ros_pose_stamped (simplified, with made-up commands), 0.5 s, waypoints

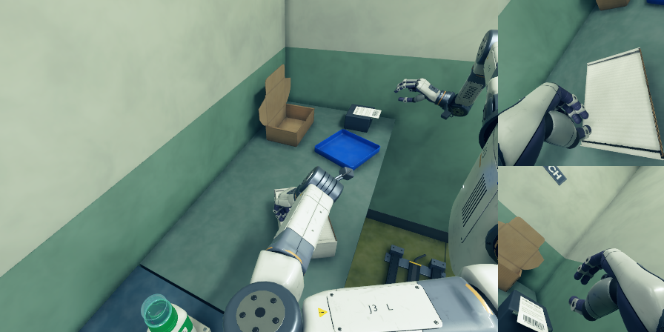R 314 -756 967, 87 -17 -47, 47 0 88, 27, tips 15 26 124, 23 68 125, 6 68 125, -10 40 66, -22 39 60. L 467 22 930, -6 3 -100, -88 48 7, 10, tips 15 -34 125, 21 -59 125, 4 -59 125, -13 -60 122, -28 -62 109. Base. Camera 283 508 1564, 43 -64 -64, -87 -49 -9
right_pose: {position: {x: 0.3138, y: -0.7557, z: 0.9673}, orientation: {x: 0.636, y: 0.573, z: 0.309, w: 0.414}}
right_gripper: {position: 0.0275}
right_thumb: {thumb_x: 0.0147, thumb_y: 0.0257, thumb_z: 0.1239}
right_index: {index_x: 0.0235, index_y: 0.0684, index_z: 0.1251}
right_middle: {middle_x: 0.0065, middle_y: 0.0679, middle_z: 0.1249}
right_ring: {ring_x: -0.0104, ring_y: 0.0404, ring_z: 0.0657}
right_little: {little_x: -0.0217, little_y: 0.0394, little_z: 0.0598}
left_pose: {position: {x: 0.4668, y: 0.0225, z: 0.9296}, orientation: {x: 0.511, y: -0.859, z: -0.028, w: 0.019}}
left_gripper: {position: 0.0097}
left_thumb: {thumb_x: 0.0149, thumb_y: -0.0344, thumb_z: 0.1245}
left_index: {index_x: 0.0211, index_y: -0.0590, index_z: 0.1253}
left_middle: {middle_x: 0.0040, middle_y: -0.0592, middle_z: 0.1254}
left_ring: {ring_x: -0.0127, ring_y: -0.0601, ring_z: 0.1218}
left_little: {little_x: -0.0277, little_y: -0.0623, little_z: 0.1091}
base: {forward: 0.0000, left: 0.0000, turn_left: 0.000}

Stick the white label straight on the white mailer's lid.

right_pose: {position: {x: 0.3349, y: -0.7570, z: 0.8747}, orientation: {x: 0.634, y: 0.573, z: 0.310, w: 0.417}}
right_gripper: {position: 0.0276}
right_thumb: {thumb_x: 0.0146, thumb_y: 0.0254, thumb_z: 0.1239}
right_index: {index_x: 0.0242, index_y: 0.0683, index_z: 0.1251}
right_middle: {middle_x: 0.0064, middle_y: 0.0680, middle_z: 0.1246}
right_ring: {ring_x: -0.0105, ring_y: 0.0404, ring_z: 0.0657}
right_little: {little_x: -0.0215, little_y: 0.0394, little_z: 0.0600}
left_pose: {position: {x: 0.4665, y: 0.0225, z: 0.9294}, orientation: {x: 0.511, y: -0.859, z: -0.028, w: 0.019}}
left_gripper: {position: 0.0096}
left_thumb: {thumb_x: 0.0149, thumb_y: -0.0347, thumb_z: 0.1247}
left_index: {index_x: 0.0211, index_y: -0.0598, index_z: 0.1257}
left_middle: {middle_x: 0.0040, middle_y: -0.0598, middle_z: 0.1256}
left_ring: {ring_x: -0.0127, ring_y: -0.0596, ring_z: 0.1211}
left_little: {little_x: -0.0277, little_y: -0.0622, little_z: 0.1091}
base: {forward: 0.0000, left: -0.0001, turn_left: 0.000}
